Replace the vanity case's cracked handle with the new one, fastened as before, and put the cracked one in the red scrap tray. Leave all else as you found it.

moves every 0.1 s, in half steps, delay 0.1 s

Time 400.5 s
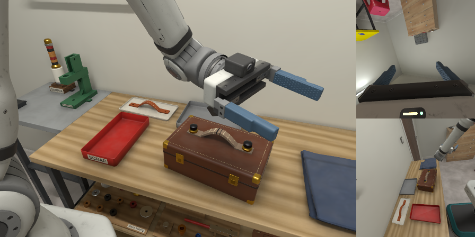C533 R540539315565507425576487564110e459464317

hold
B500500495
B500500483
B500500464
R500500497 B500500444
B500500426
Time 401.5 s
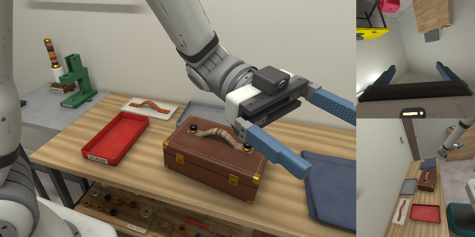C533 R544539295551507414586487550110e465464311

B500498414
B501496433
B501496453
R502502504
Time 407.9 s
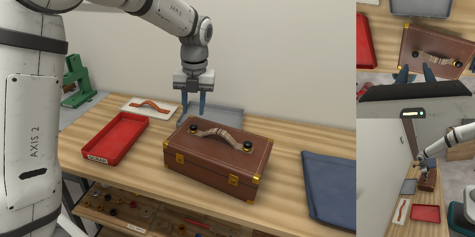C533 R508587393500600499598500481037e460495322

hold
hold
R501514510502500501500
R503530520
R504548521
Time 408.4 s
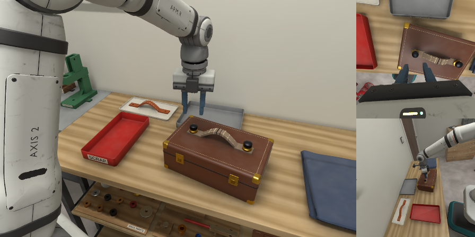C533 R508588394500600500598500481037e461496322

R503558515
R501556507
R500546504
R500536500
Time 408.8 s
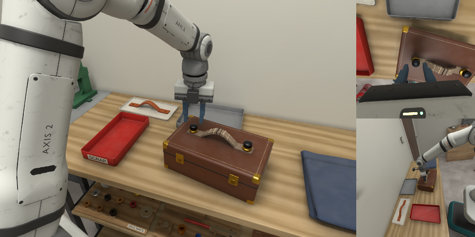C533 R509599397500600500598500481037e464499328

R500528500501506498500
R500516500501534498500
R500506500501566498500
R501500498500582500500
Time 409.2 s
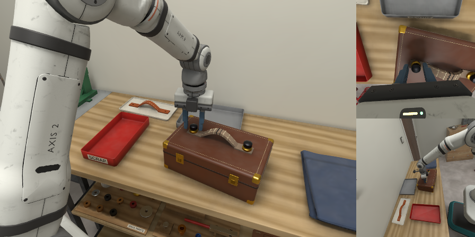C533 R509605398500600500596500473037e465500330

R501500498500586500500
R500500500500586500500
R500500500501580498500
R500498500501552498500
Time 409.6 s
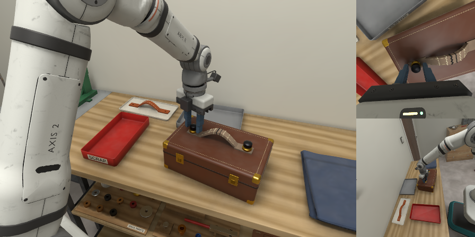C533 R509605397500600500564500423037e465500330

R500498500500522500500
hold
R500500500
R498500499500498500462
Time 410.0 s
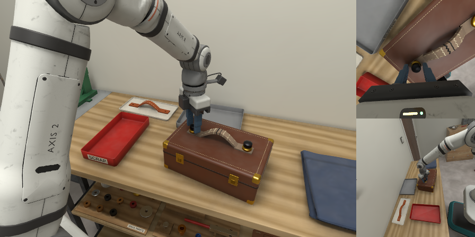C533 R509605397500600500544500410037e465500330

hold
R500500500
hold
hold
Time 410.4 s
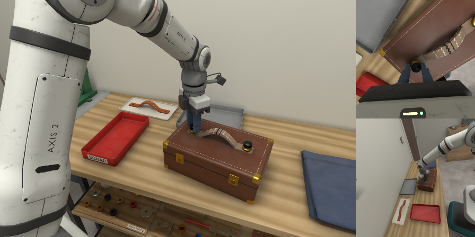C533 R509605397500600500545500410024e465500330

hold
R499500502500494500500
R499500502500458500500
R499500502500418500500
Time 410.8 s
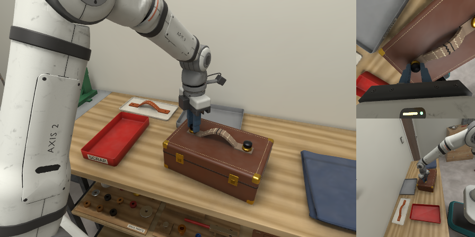C533 R509605397500600500548500412023e465500330

R499500502501396503500
R499500502501390503500
R499500502499390502500
R499500502500390500500
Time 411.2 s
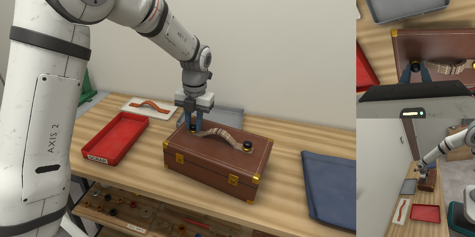C533 R509605397500600500594500466023e465500330

R499500502501390503500
R499500502501390503500
R499500502501392503500
R499500502499392502500
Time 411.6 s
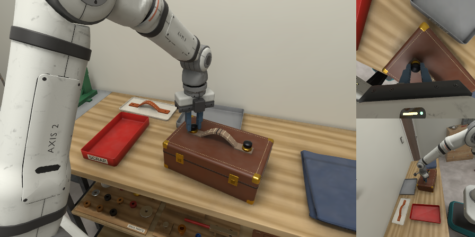C533 R509605397500600500591500541023e465500330

R499500502499390502500
R499500502499390502500
R499500502499392502500
R497500501499392502500
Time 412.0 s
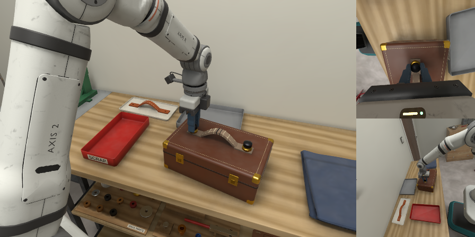C533 R509605397500600500537500593023e465500330

R497500501499390502500
R497500501499390502500
R497500501499392502500
R497500501499398502500
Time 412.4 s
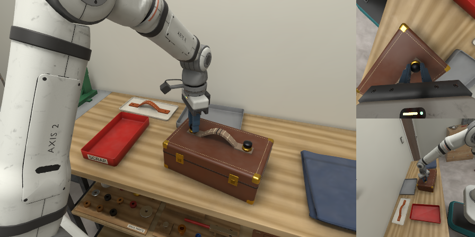C533 R509605397500600500462500593023e465500330

R497500501499434502500
hold
R497500501499496502500
hold
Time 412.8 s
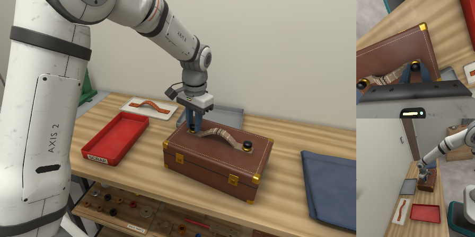C533 R509605397500600500430500572023e465500330

hold
R497500501500500500510
R497500501500500500508
hold
hold
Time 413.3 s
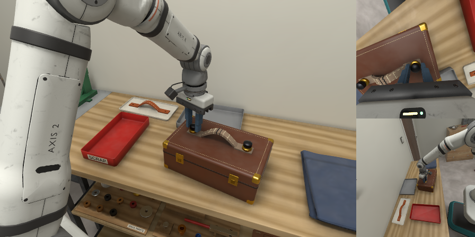C533 R509605397500600500430500571032e465500330

R501500498500508500500
R501498498500546500500
R500498500500588500500
R500500500500612500500
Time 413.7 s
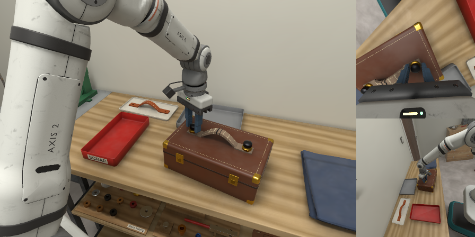C533 R509605397500600500446500584031e465500330

R500500500500618500500
R500500500500618500500
R500500500499618497500
R500500500499616497500
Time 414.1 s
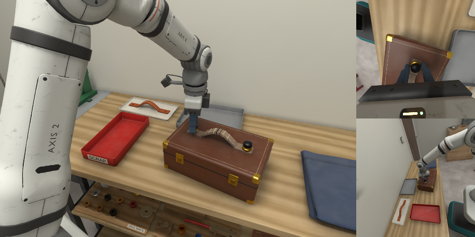C533 R509605397499600500526500597031e466500330

R500500500500616500500
R500498500500618500500
R500500500500618500500
R499500502501618498500
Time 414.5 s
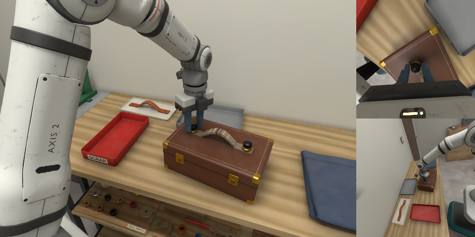C533 R509605397500600500589500546031e466500330

R500500500501618498500
R500498500500618500500
R500500500500616500500
R501500498500616500500
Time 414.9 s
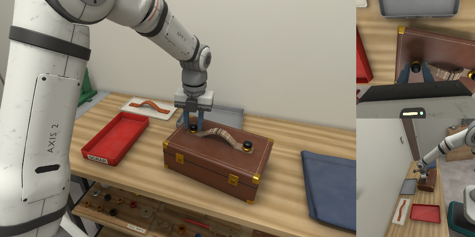C533 R509605398500600501593500464031e465500330

R499500497500618500500
R500498500500618500500
R500500500498618499500
R500500500499618497500
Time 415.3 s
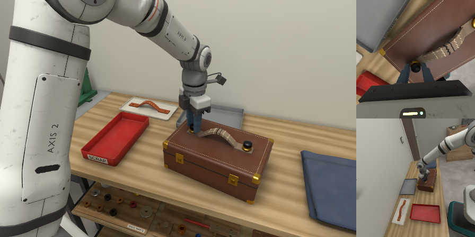C533 R509605397500600500537500407031e465500330

R500500500501616498500
R500498500501616498500
R500500500500618500500
R500500500500618500500
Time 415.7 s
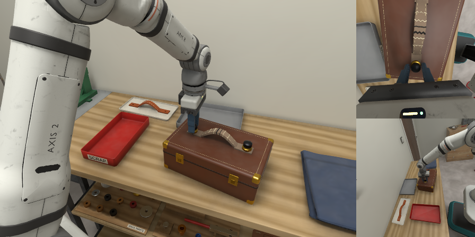C533 R509605397501600500456500410031e465500330

R500500500501618498500
R501498498501618498500
R500500500501616498500
R500500500501616498500
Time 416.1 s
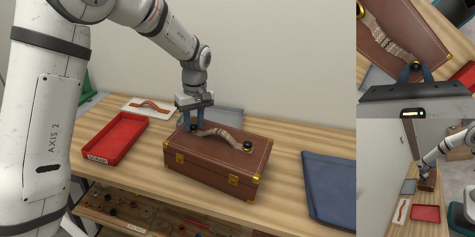C533 R509605397500600500404500473031e465500330

R500500500500610500500
R498498499500572500500
hold
hold
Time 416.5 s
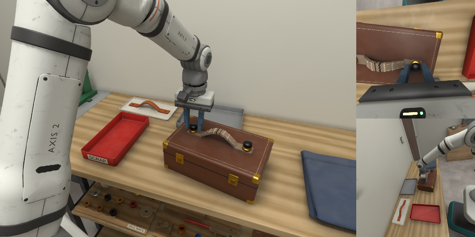C533 R509605397500600500406500534031e466500330

R500500500500500500500
hold
R500500500500500500468
hold
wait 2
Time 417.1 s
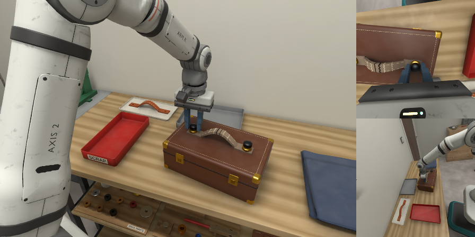C533 R509605397500600500406500535024e465500330

R500500500500492500500
R500500500500454500500
R500500500500412500500
R500500500499388502500
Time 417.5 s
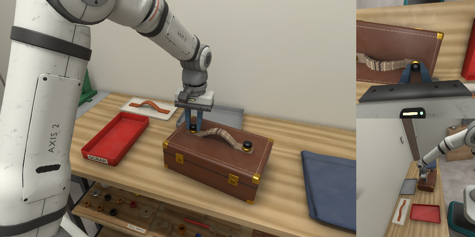C533 R509605397500600500403500523023e465500330

R500500500499384502500
R500500500499382502500
R500500500499382502500
R500500500499382502500
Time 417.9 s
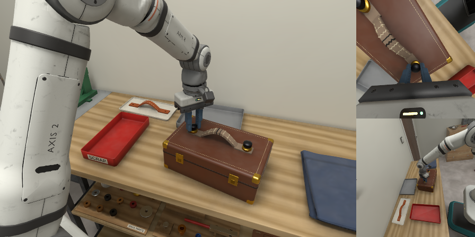C533 R509605397501600500416501445023e465500330

R500500500499384502500
R500500500499384502500
R500500500499382502500
R500500500499382502500
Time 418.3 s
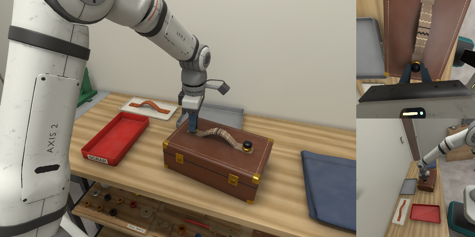C533 R509605397501600501484501401023e465500330

R499500502499382502500
R499500502499384502500
R499500502500384500500
R499500502500382500500
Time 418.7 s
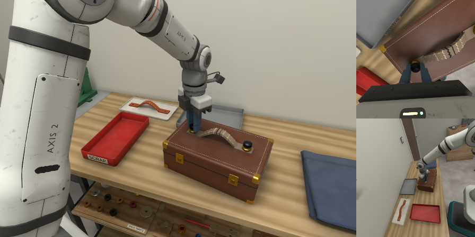C533 R509605397500600501562500422023e465500330

R499500502499382502500
R499500502499382502500
R499500502499382502500
R499500502502382501500
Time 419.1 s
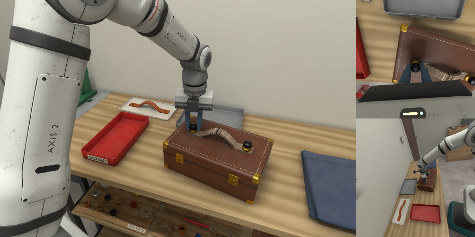C533 R509605397500600500600500494023e465500330

R499500502501384503500
R499500502499384502500
R499500502499382502500
R499500502499382502500
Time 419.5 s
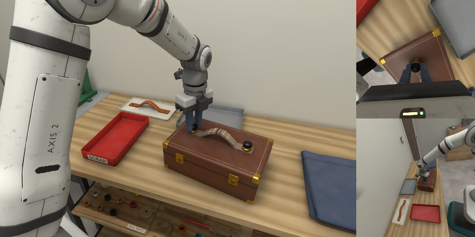C533 R509605397500600500572500569023e465500330

R499500502499382502500
R499500502499382502500
R499500502499382502500
R499500502499384502500
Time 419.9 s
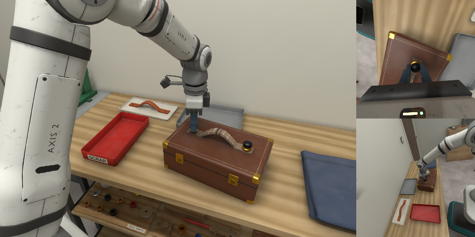C533 R509605397500600500497500600023e465500330

R499500502499390502500
R499500502500428500500
hold
R499500502500496500500
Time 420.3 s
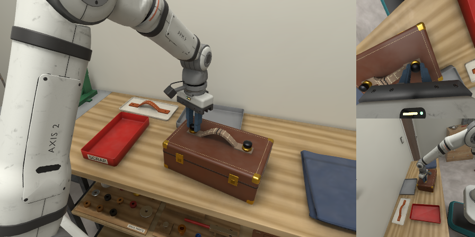C533 R509605397500600499432500573023e465500330

hold
R499500502500500500510
R499500502500500500509
hold
R500500500
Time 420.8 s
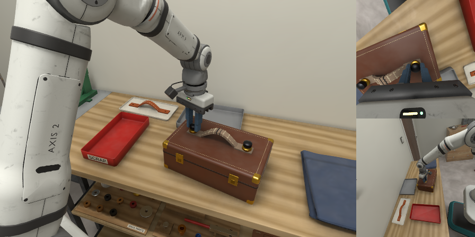C533 R509605397500600499430500572028e465500330

R501500498500508500500
R501500498500548500500
R500500500500590500500
R500500500501612498500
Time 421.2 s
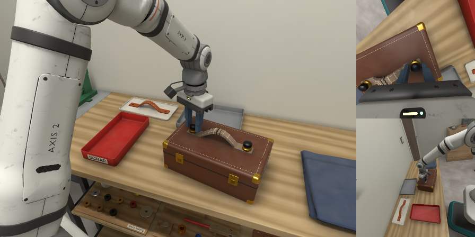C533 R509605397500600499440500580033e466500330

R500498500501616498500
R498498499501618498500
R500500500500618500500
R500500500500616500500
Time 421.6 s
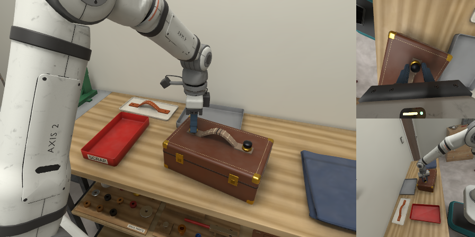C533 R509605397500600500517500599032e465500330

R500500500498616499500
R498500499498618499500
R499500502501618498500
R500500500501618498500
